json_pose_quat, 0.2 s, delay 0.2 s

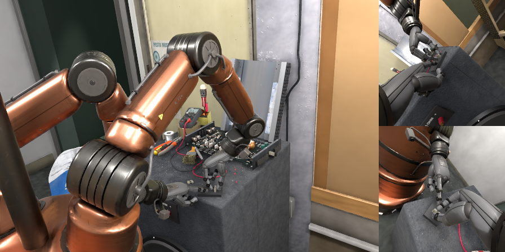R 398 -249 22, -20 -3 -98, -16 99 0, 3, tips 13 28 104, 13 50 105, 5 37 63, -8 34 56. L 336 -182 -20, 27 -16 -95, -83 46 -31, 0, tips 28 -65 80, 27 -111 91, 4 -33 54, -9 -31 49. Camera -396 -509 579, 85 34 -39, 33 -94 -10
{"right": {"position": [0.398, -0.249, 0.022], "rotation": [0.101, 0.079, -0.992, 0.008], "gripper": 0.003, "thumb": [0.013, 0.028, 0.104], "index": [0.013, 0.050, 0.105], "middle": [0.005, 0.037, 0.063], "ring": [-0.008, 0.034, 0.056]}, "left": {"position": [0.336, -0.182, -0.020], "rotation": [0.076, -0.502, 0.850, -0.138], "gripper": 0.000, "thumb": [0.028, -0.065, 0.080], "index": [0.027, -0.111, 0.091], "middle": [0.004, -0.033, 0.054], "ring": [-0.009, -0.031, 0.049]}}

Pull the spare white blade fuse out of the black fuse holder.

{"right": {"position": [0.398, -0.249, 0.021], "index": [0.013, 0.051, 0.105], "ring": [-0.009, 0.034, 0.056]}, "left": {"position": [0.330, -0.177, -0.039], "rotation": [0.065, -0.499, 0.859, -0.099], "thumb": [0.028, -0.065, 0.079], "index": [0.023, -0.064, 0.106]}}
